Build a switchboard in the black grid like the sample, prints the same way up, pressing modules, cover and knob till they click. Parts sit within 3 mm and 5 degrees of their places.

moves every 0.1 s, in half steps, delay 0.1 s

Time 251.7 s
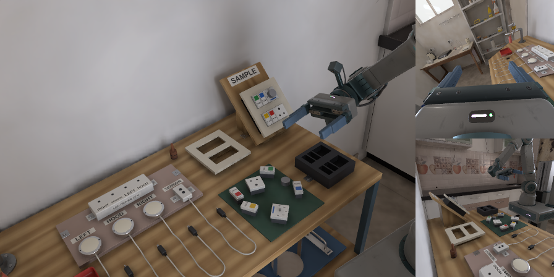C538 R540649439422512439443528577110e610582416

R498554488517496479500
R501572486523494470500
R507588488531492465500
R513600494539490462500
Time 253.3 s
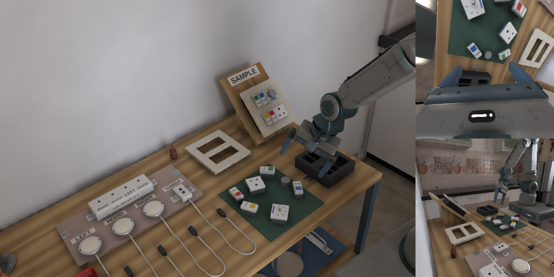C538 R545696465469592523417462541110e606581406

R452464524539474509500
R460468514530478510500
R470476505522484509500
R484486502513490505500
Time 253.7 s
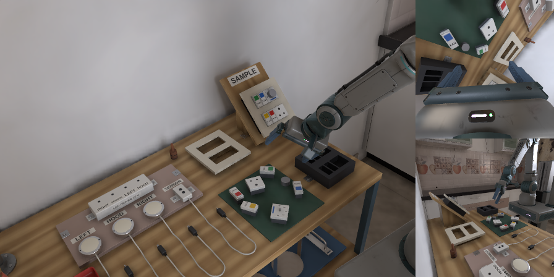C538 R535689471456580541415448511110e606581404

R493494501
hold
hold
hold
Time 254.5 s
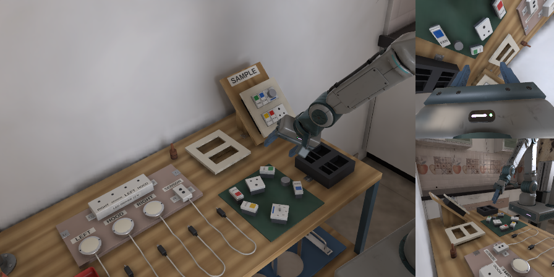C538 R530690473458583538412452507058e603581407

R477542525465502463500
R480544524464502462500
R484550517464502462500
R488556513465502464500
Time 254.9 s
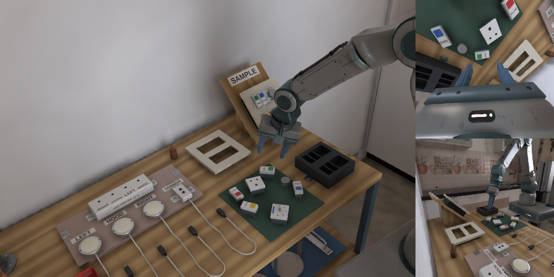C538 R525699478483597516404480517057e591587423

R493554508474500474500
R496546505484500485500
R500526500
hold
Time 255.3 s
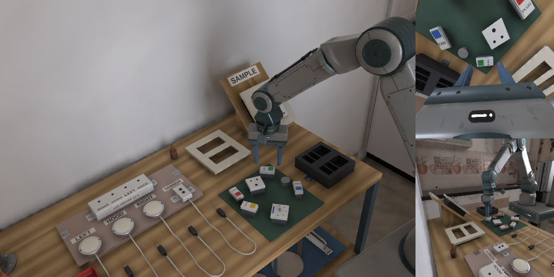C538 R524709480500600499402500519057e579597436

hold
hold
R498514499
R499528497
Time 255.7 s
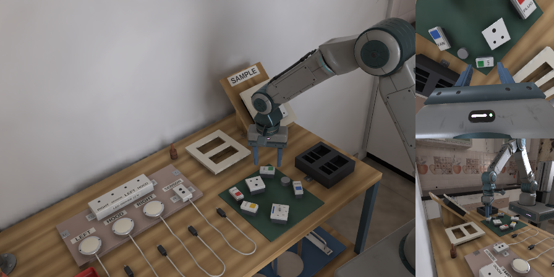C538 R524710480499600500402499519057e578597437

R499534497
R500526500
R500514500
R500506500
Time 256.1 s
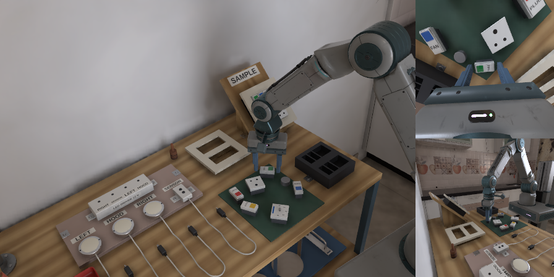C538 R523716480499600500402499520057e576600439

hold
R500500500500500500476
hold
hold
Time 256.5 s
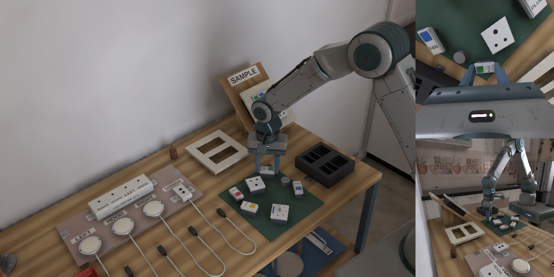C538 R523716480499600500402500520044e576600439

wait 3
R500478500
R500454500500496500500
R506430502500476500500
R514426503500452500500
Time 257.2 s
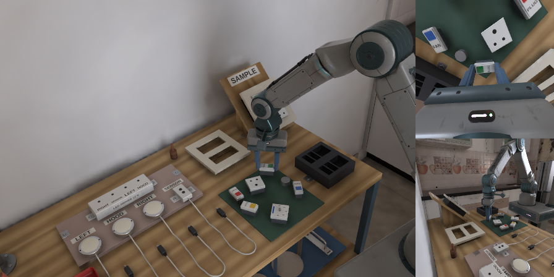C538 R523712480499600500402499518044e577598438

R528440505500428500500
R540464507500412500500
R546484510499406497500
R546494510499404497500
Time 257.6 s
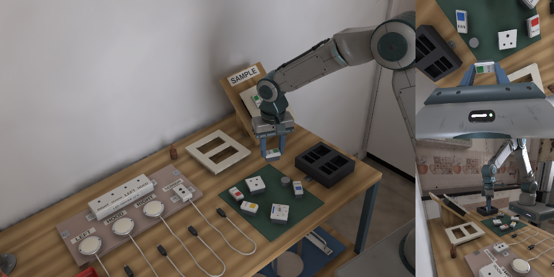C538 R528700481499600500404499472044e586593435

R544500509500402500500
R544500509500402500500
R544500509500404500500
R544500509500404500500
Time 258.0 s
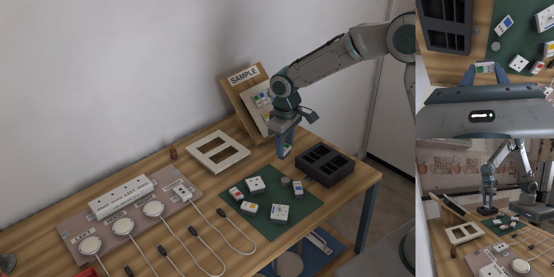C538 R538699483500600500444500417044e594592436

R546500510500402500500e541496510
R548500510500402500500e544498509
R552502510500406500500
R552506510500412500500
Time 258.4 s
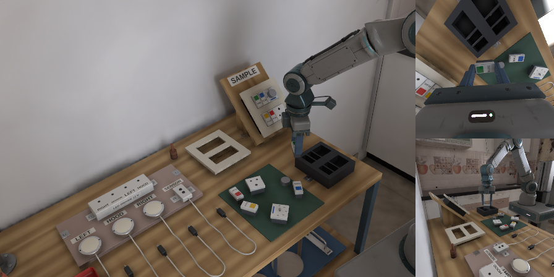C538 R547699485500600500511500401044e602591438

R542516508500432500500
R527526507500454500500
R512520503501476498500
R504508500
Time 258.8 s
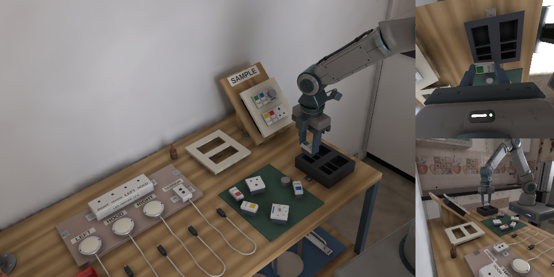C538 R556702487500600500557500418044e608591440

hold
hold
R497510501
R496518500
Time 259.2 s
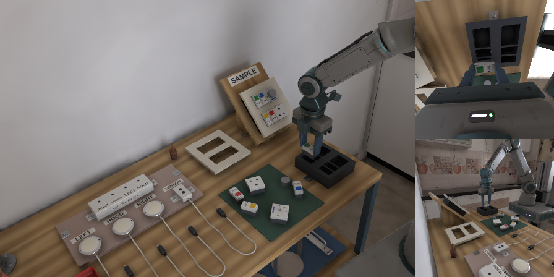C538 R556704487501600500560500420044e608591440

R497520501
R499516502
R500512500
R500510500
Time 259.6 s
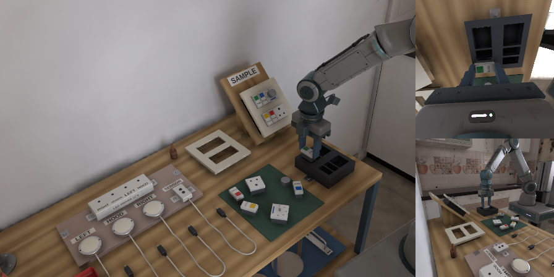C538 R556707487501600500560499420044e607593443

hold
hold
hold
R500512500
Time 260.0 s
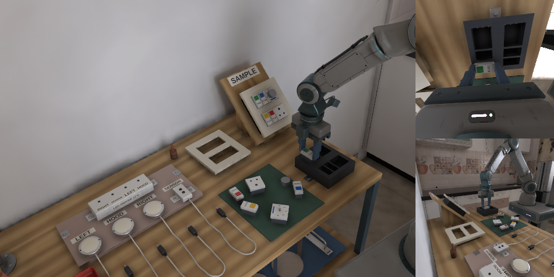C538 R556709487501600500560499420044e607593443

R500524500499498502500
R499536502
R499544502500500500500
R500538500
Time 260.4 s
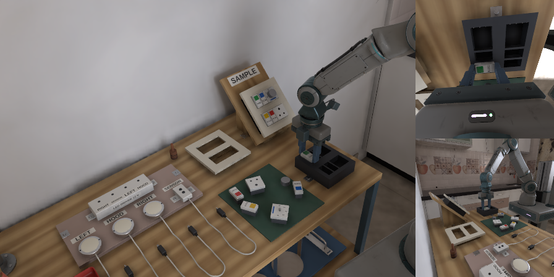C538 R556712487500600500561500421044e607595446

hold
hold
R500514500
R500504500500500500513
R500500500
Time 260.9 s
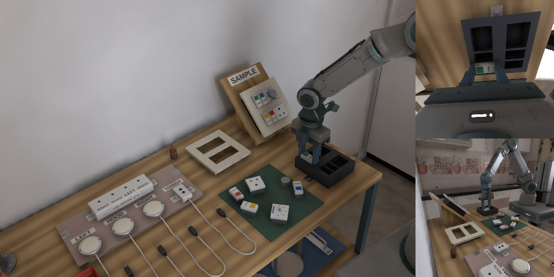C538 R556713487501600500561500420044e606595446

hold
hold
R502496501
R501482498
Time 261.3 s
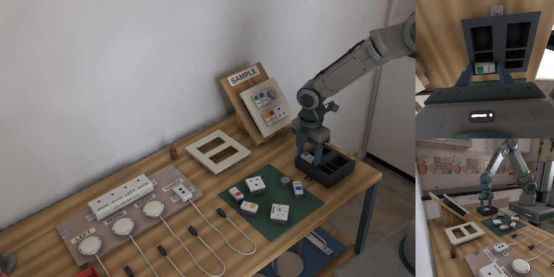C538 R556713487501600500561500421057e606595446

R497466492500504500500
R486460471500520500500
R475464445499538502500
R464478423499554502500
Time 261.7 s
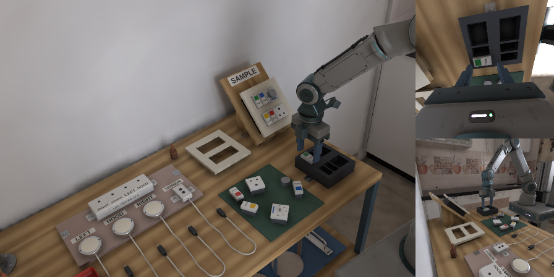C538 R554706483501600500553500415057e606592441

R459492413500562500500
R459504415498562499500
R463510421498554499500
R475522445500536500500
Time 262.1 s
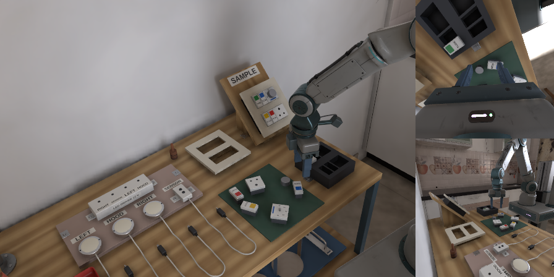C538 R546705465501600500513500401057e601588430

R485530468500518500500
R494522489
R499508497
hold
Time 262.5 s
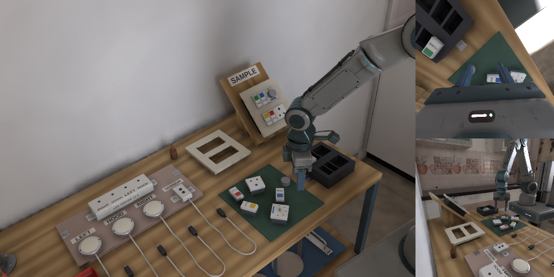C538 R544709459501600500501500400057e597588429

hold
R487500495500504500500
R471500486500508500500
R452500479500512500500
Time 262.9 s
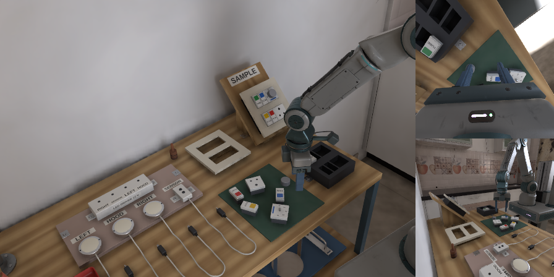C538 R542709459501600500499500400057e597588430

R445500476500514500500
R449500477500514500500
R462500483500510500500
R480500492
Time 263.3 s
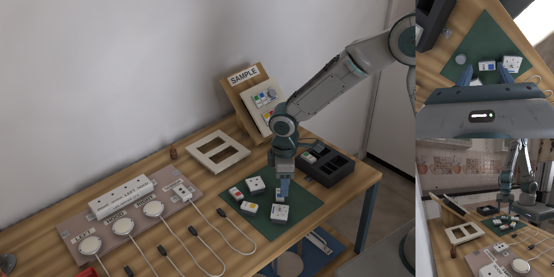C538 R532709454501600500490500401057e591590430

R493500497499502502500
hold
hold
R500516500500500500497
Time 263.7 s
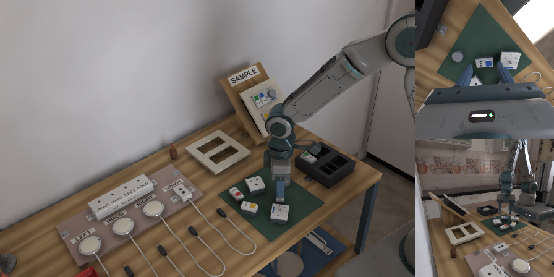C538 R530710453500600499488499401057e589590430

R500530500
R502536501
R502528501500498500500
R500516500
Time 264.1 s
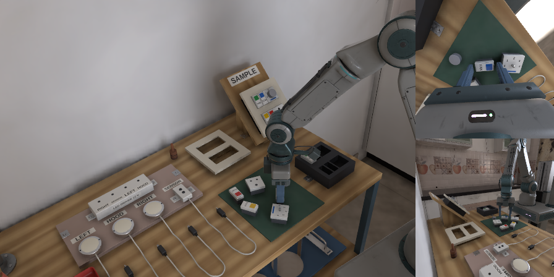C538 R530715453500600499488499401054e587592433

R500506500
hold
R500500500500500500479
R500500500
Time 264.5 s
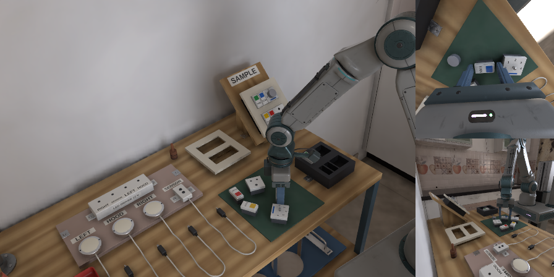C538 R530716453500600499489499401054e586593434

hold
hold
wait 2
R500478500
R501454503500504500500
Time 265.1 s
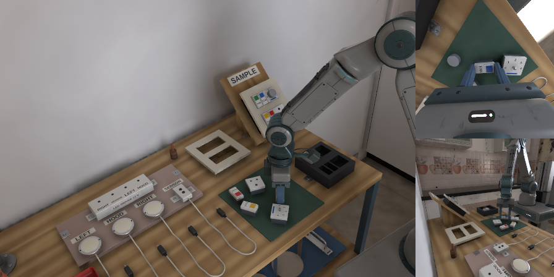C538 R530717453500600499489499401044e586593434

R508428507500522500500
R515418517500544500500
R528438533500570500500
R541468549500588500500
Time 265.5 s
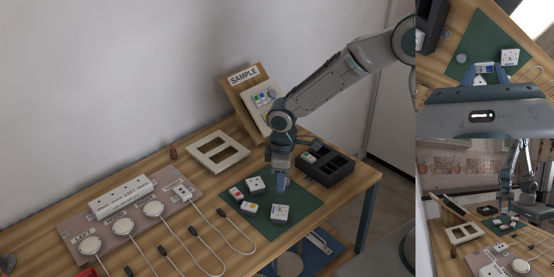C538 R531704455500600500474500404044e592588427

R544490556500596500500
R543498554500596500500
R541500549500596500500
R539500548500596500500
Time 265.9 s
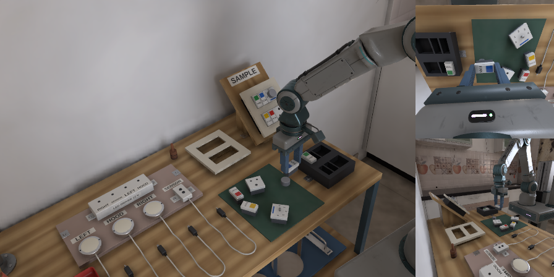C538 R540699465500600499420499440044e595586424

R540500546501596498500e507502509
R540500546501596498500
R543500549500596500500
R544500552500596500500
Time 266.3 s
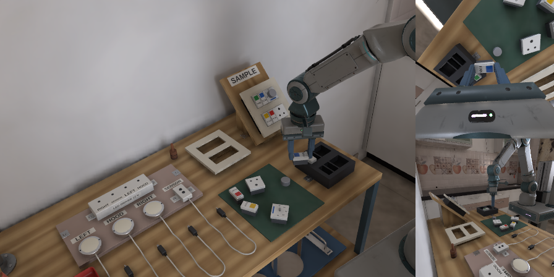C538 R548700475500600500400500505044e596587426

R547502555500594500500
R549506556500588500500
R540516546502566501500
R527526530503542499500
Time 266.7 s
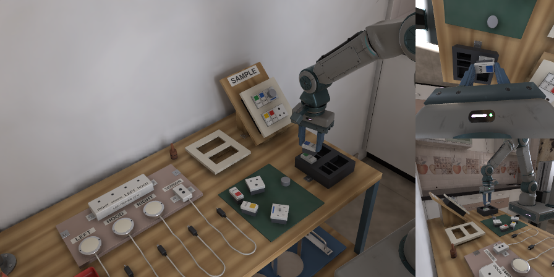C538 R557700486499600499425500566044e596588429

R512522513501520498500
hold
hold
hold
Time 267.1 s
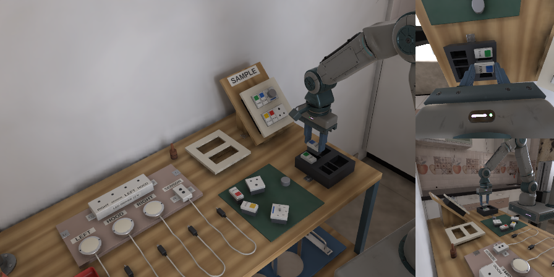C538 R561704491500600500440500580044e595590432

R500500500
R500502500
R500510500
R500518500
R500520500
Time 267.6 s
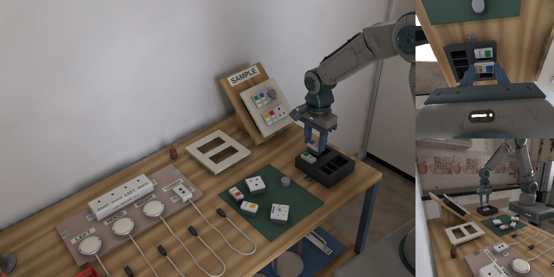C538 R560704490500600500439500580044e595590432

R500516500
R501512498
R500508500
R500504500
